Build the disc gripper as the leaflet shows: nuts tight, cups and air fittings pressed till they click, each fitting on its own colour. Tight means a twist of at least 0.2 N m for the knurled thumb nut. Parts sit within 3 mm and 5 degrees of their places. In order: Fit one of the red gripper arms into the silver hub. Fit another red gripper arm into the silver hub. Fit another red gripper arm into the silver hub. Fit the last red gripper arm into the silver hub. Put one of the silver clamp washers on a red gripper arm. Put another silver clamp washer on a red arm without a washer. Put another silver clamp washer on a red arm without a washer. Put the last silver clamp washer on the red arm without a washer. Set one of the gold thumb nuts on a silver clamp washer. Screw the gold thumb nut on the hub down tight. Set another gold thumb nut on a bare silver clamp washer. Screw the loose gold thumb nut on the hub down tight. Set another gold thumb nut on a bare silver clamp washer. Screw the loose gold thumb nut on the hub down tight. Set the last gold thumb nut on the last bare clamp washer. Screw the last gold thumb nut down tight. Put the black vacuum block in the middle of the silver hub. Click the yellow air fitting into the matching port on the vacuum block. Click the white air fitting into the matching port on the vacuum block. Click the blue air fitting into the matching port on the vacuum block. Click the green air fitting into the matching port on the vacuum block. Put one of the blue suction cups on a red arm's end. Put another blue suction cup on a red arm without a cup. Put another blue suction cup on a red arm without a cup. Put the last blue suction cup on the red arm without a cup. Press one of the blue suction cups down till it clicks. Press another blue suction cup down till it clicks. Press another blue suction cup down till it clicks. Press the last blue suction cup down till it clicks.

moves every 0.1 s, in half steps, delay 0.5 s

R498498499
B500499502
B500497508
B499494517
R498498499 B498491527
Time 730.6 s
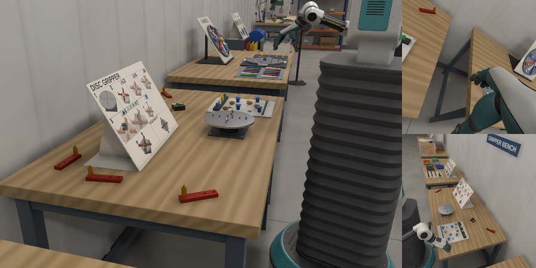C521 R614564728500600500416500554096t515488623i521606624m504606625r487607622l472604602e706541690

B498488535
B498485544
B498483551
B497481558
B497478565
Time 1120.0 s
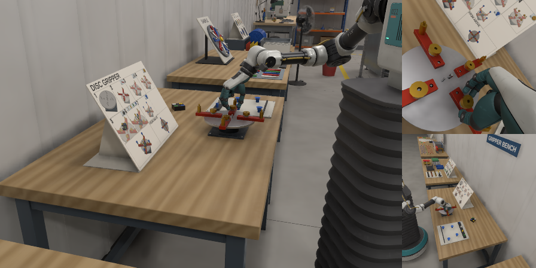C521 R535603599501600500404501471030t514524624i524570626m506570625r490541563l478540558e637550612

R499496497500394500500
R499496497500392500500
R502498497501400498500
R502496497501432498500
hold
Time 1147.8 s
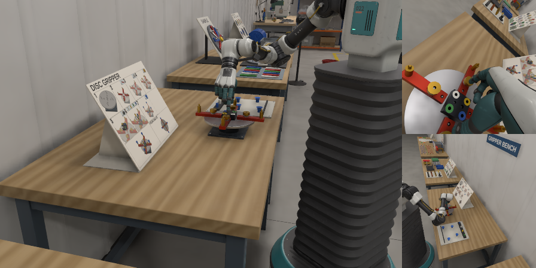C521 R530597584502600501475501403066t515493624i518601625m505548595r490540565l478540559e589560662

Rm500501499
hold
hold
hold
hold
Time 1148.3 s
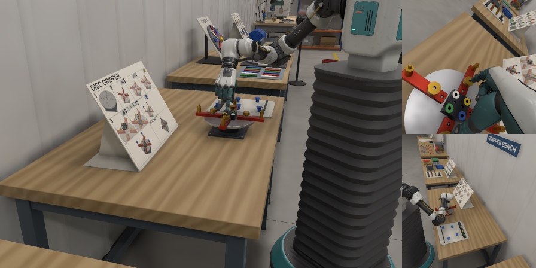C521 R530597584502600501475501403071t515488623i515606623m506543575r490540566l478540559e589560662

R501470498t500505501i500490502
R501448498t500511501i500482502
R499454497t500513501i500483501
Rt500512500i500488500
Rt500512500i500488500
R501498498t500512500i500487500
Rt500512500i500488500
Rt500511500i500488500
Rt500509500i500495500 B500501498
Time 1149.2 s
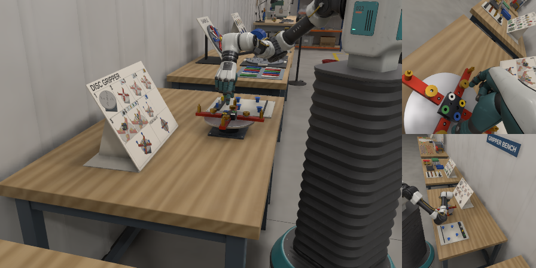C521 R530590584502600501475501403053t516498624i515589625m506544575r490540566l478540559e586554665

Rt500509500i500495500 B497506489
Rt500499500 B492516474
Rt500503499i500492499m500500498r500500499l501500499 B488527457
Rt500505500i500499500m500499500r500500501l501500500 B485536442
Rt500506499i500497499m500500499r500500499 B483542434
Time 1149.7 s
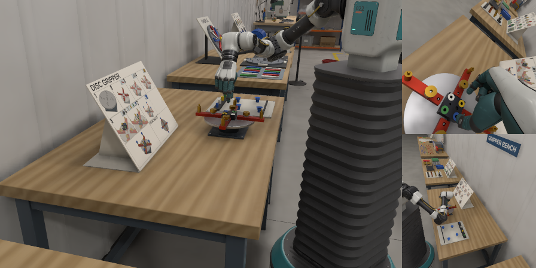C521 R530590584502600501475501403026t515516625i515571625m506544575r490540566l478540559e586554665

Rt500510498i501493498m500500498r500500498l500500498 B482544431
Rt499501500i499502500m500500501r500501500l500500501 B484540435
Rr500500501 B486535442
Rt500497501m500500502l500500501 B489527456
B493517472
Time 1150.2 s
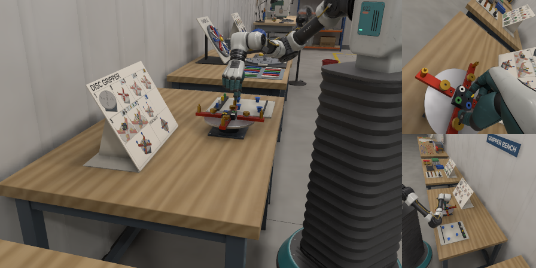C521 R540590592502600501464501407014t515524624i516563625m506544573r490540566l479540559e605554666

hold
hold
hold
hold
hold
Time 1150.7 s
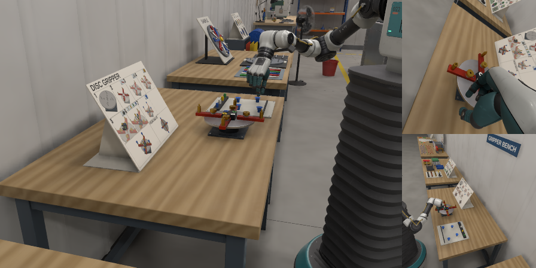C521 R564590604502600500445501417011t515528624i515565625m506543575r490540566l479539560e643554663

hold
hold
hold
hold
R484494523500506500500
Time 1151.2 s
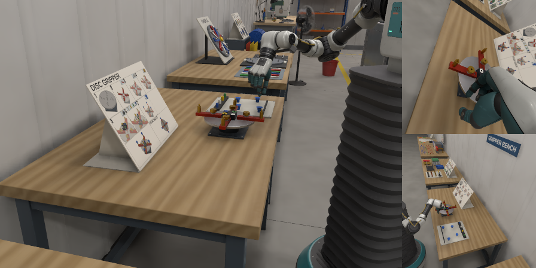C521 R564591606502600500443501418012t515528624i515566625m506543575r490540566l478540559e646554662

R467488550500514500500
R449484579500526500500
R438482596500534500500
R432480606502540501500
R428478611501544503500
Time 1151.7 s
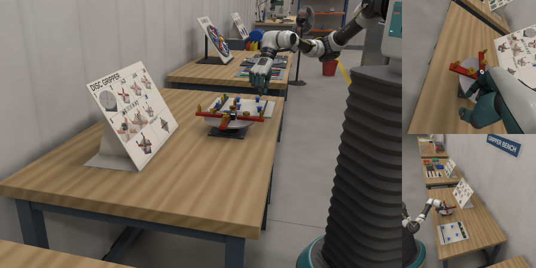C521 R565590605502600500443501418012t515528624i515566625m506543575r490540566l478540559e646554662

R431478615501550503500
R434480617501552503500
R439482620502554501500
R446486625502554501500
R456494627502554501500
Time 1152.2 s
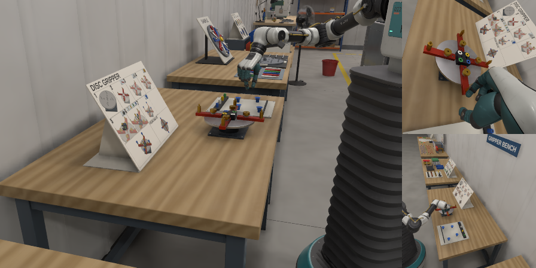C521 R552587624502600500427502432012t515528624i515566625m506543575r490540566l478540559e642538671

R466506626502552501500
R475538613502550501500
R479570592504546501500
R489598553504540501500
R496604521503532499500
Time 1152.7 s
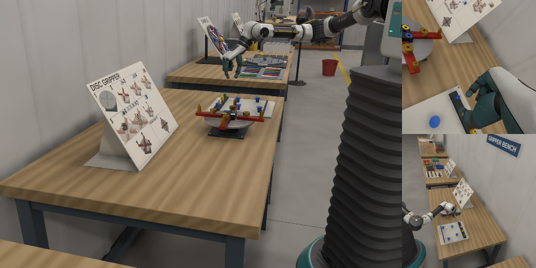C521 R536583654501600499405501470012t515528624i515566625m506543575r490540566l478540559e638536670

R502592501502522501500
R503570495502514501500
R502540494
hold
hold
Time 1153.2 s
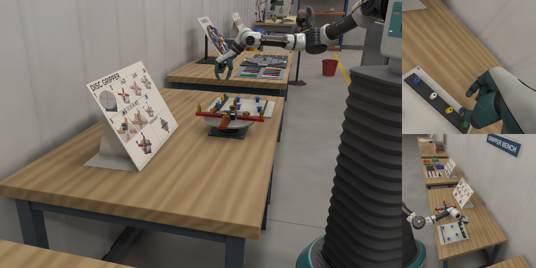C521 R529595679500600499401500510012t515528624i515566625m506543575r490540566l478540559e632547661

hold
hold
hold
R504496498
R506496499
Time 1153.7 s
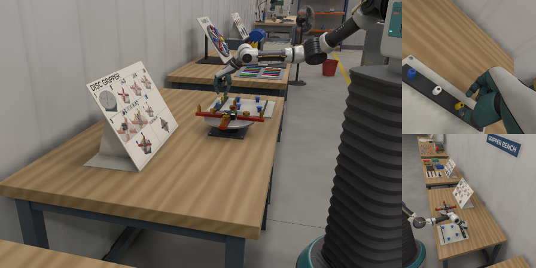C521 R528610680500600499402500521012t515528624i515566625m506543575r490540566l478540559e630555654

hold
R504496498
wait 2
R501506498
R503516499
R504520498
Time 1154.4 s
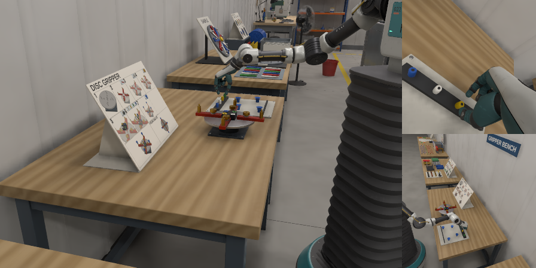C521 R529610680500600500402500521012t515528624i515566625m506543575r490540566l478540559e630555654

R502516497
R501510498
R501506498
hold
hold
hold
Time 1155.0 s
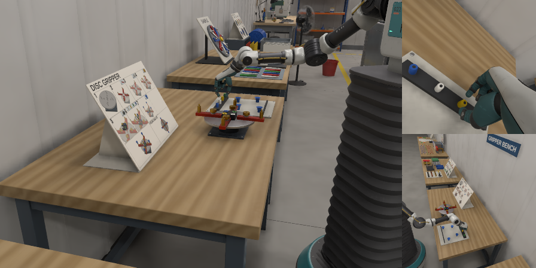C521 R529613680500600499402500521012t515528624i515566625m506543575r490540566l478540559e630556653

R504498498t500505500i501496500
hold
Ri500496500
Rt500504500i500496500
Ri500496500
Rt500503500i501496500
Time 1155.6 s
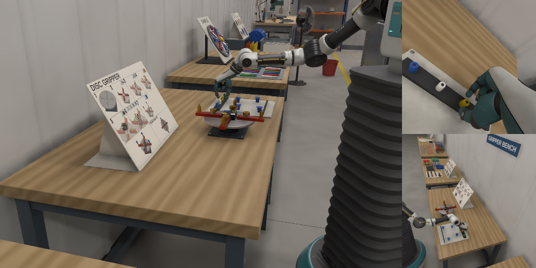C521 R529615680500600500402500521011t515528624i515566625m506543575r490540566l478540559e629557651

R502494497t500502499i500498499m500500499
R502490497t501506498i501494498m500500498r500500498l500500499
R501484498t501510496i502490496m500500497r500500497l501500497
R503478499t501510497m500500497r500500497
R503472499i501490497m500500497r500500497l501501497
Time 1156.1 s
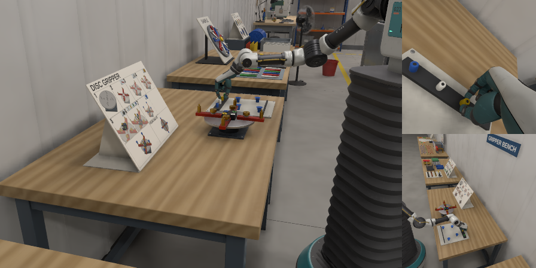C521 R529615680500600500402500521003t515533624i516560626m506543575r490540566l478540559e630557651

R504470498t501510497m500500497r500500497
R502478497m500500497r500500497l500500498
Rm500500497r500500497l500500498
hold
R501496498m500500497r500501497l500501498
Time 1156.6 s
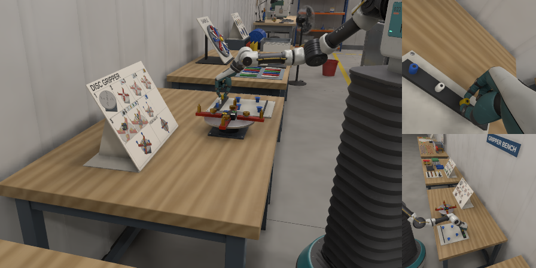C521 R529613680500600500402500521001t516535624i517559625m507544571r490540563l479540557e630557652

hold
Rm500500497l500501498
R501490498r500501499
R501466498
R502434494502498501500m500501498r499501499
R501408474502494501500
R501398448500492500500
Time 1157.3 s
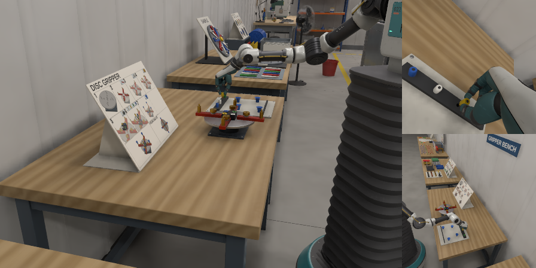C521 R529610680500600500402500521001t516535624i516559625m507544566r490541557l478541552e631555654

R497412411500490500500
R497438382500488500500
R493468366499486502500
R492484360499486502500
R492494360499486502500
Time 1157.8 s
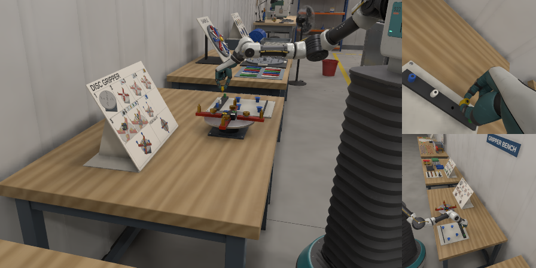C521 R529600678499600500402499520002t516535624i516559625m507545563r490542556l478542551e633551659

R492496360500486500500
R492496360500486500500
R493496359499486502500
R494498361499486502500
R495498360499486502500
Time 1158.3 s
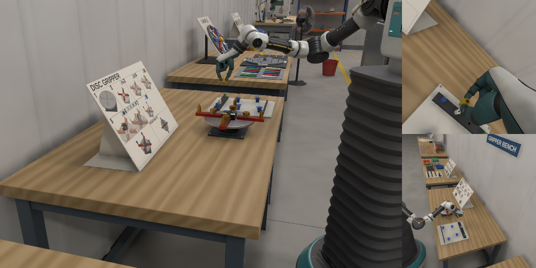C521 R528587651498600500400498510002t516535624i516559625m507545562r490542556l478542551e632556654

R494498361500488500500
R494500361500488500500
R496508377500490500500
R497524397499492502500
R499540432499494502500
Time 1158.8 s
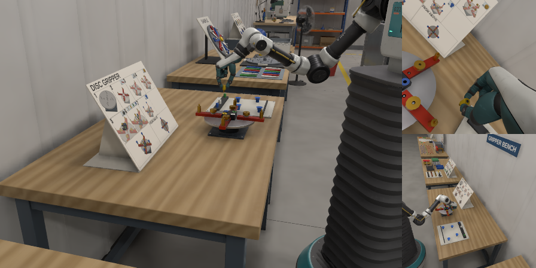C521 R526587617497600499400497498002t516535624i516559625m507545562r490542556l478542551e625571626

R501548467
R502534489
R502514497
hold
hold
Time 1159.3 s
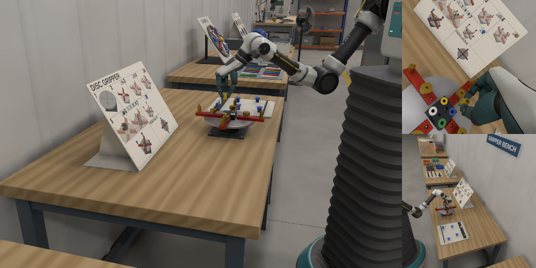C521 R525589585497600499401497489002t516535624i516559625m507545562r490542556l478542551e622575595

hold
R503500499
R501504498499498502500
R501508498
R503506499
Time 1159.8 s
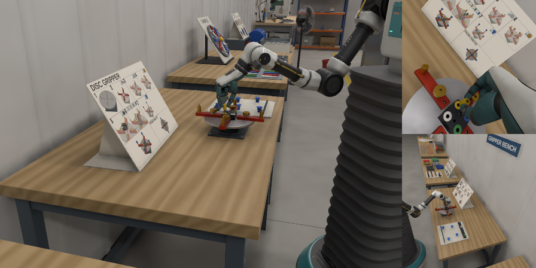C521 R525596581497600498401496487002t516535624i516559625m507545562r490542556l478542551e625576591

R503506499
R503506499
R501508498
R501508498
hold
hold
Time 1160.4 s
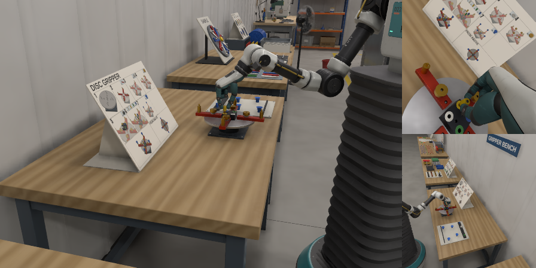C521 R525598581496600498401496486002t516535624i516559625m507545562r490542556l478542551e625577592

hold
Rt501517494i503483493m500500501r500501500
R503500499t502527489i505474487
R503502499t503528488i506473486
R503504499
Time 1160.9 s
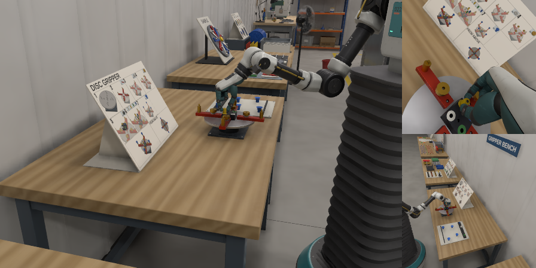C521 R525600581496600498401496486002t516535624i516559625m507545562r490542556l478542551e626577592

R503508499i505473487
R503514499
R503520499
R504526498
R504530498
R501534498
R501534498
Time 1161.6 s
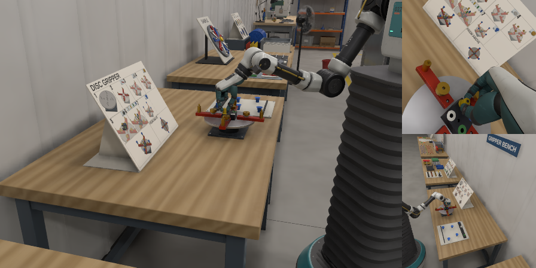C521 R525601581495600498401495486001t515536624i516558625m507545563r490543556l478542551e626577592

hold
R501524498
R503516499
R504506498
R504498498
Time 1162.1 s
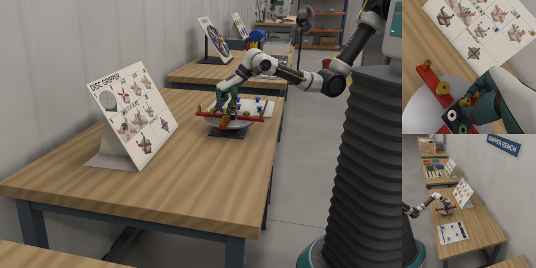C521 R525601581494600498401494487001t515536623i517557625m507545563r490543556l478542551e627577592

R502498497
hold
R504498498
hold
hold
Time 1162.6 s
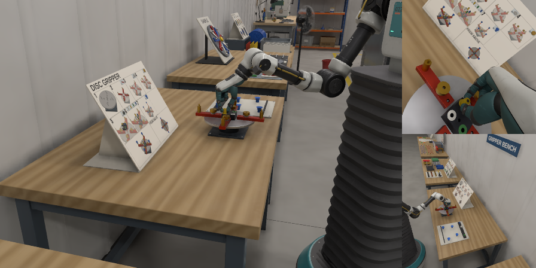C521 R525601581495600498401495487001t515535623i517558625m507545563r490543556l478542551e626577592

Rt502515495i502486494
Rt500501500i500499500
Rt500498500i500502500
R501496498t500496500i500504500
R501478498t500494500i499506500m500500502r500499502l500499501
R501456506t500494500i499507500m500501504r500499504l500499503
R503438531i499504500m500498507l500499503
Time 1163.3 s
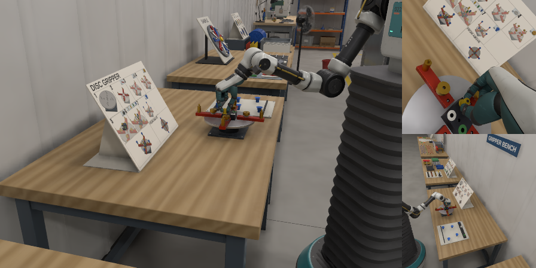C521 R525601581496600498401496486001t515535624i517558625m507545563r490543556l478542551e626577592

R503440564r500499506l501499506
R503458600501500498500m499500504r500499505
R504480628m499500502r500499505l500500503
R505494640501500498500m500500502r500500502l500500502
R505496640501500498500m500500502r500500501
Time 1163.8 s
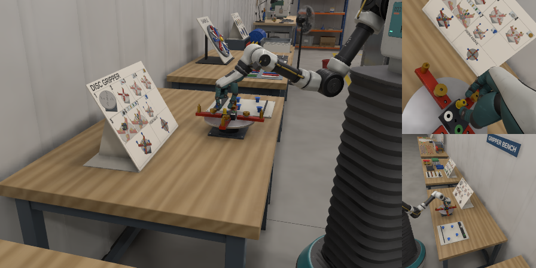C521 R525596582496600498401496486012t515528624i516566625m507545566r490541559l478541553e625577592

R505494640m500500502
R505496640501500498500m500500502l501499501
R503496639
R505500640501500498500
R504514638
